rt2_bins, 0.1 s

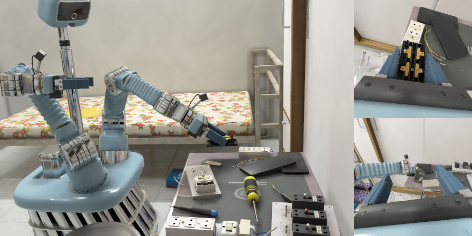R 203 -351 305, 96 26 -7, 27 -96 10, 94. L 605 -217 70, 81 7 -58, 9 -100 0, 53. Camera 671 -1383 474, -18 95 -27, 98 16 -7

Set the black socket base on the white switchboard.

0 128 128 128 128 128 128 0 126 123 128 128 128 119 125
